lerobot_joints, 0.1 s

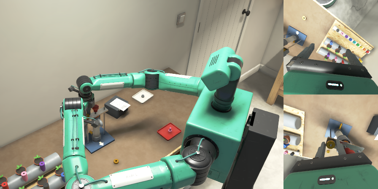R joints 74 10 -70 62 68 -98 -137, 719 -41 230, 0 -1 -100, 9 -100 1, 37. L joints 91 47 -82 103 92 -98 55, 585 242 350, 0 0 -100, 0 100 0, 110. Torso joints 721. Base. Camera 14 989 1346, 28 -74 -61, -91 -41 7
{"right_j1.pos": 74.5, "right_j2.pos": 10.1, "right_j3.pos": -70.0, "right_j4.pos": 62.2, "right_j5.pos": 68.0, "right_j6.pos": -97.7, "right_j7.pos": -137.2, "right_grip.pos": 34, "left_j1.pos": 90.7, "left_j2.pos": 47.4, "left_j3.pos": -81.9, "left_j4.pos": 102.7, "left_j5.pos": 92.3, "left_j6.pos": -98.2, "left_j7.pos": 55.5, "left_grip.pos": 100, "t1.pos": 721.1, "forward.pos": 0.0, "left.pos": 0.0, "turn_left.pos": 0.0}

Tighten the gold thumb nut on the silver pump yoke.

{"right_j1.pos": 74.4, "right_j2.pos": 10.1, "right_j3.pos": -70.0, "right_j4.pos": 62.3, "right_j5.pos": 67.9, "right_j6.pos": -97.8, "right_j7.pos": -137.2, "right_grip.pos": 0, "left_j1.pos": 90.7, "left_j2.pos": 47.4, "left_j3.pos": -81.9, "left_j4.pos": 102.7, "left_j5.pos": 92.3, "left_j6.pos": -98.2, "left_j7.pos": 55.5, "left_grip.pos": 100, "t1.pos": 721.1, "forward.pos": 0.0, "left.pos": 0.1, "turn_left.pos": 0.0}
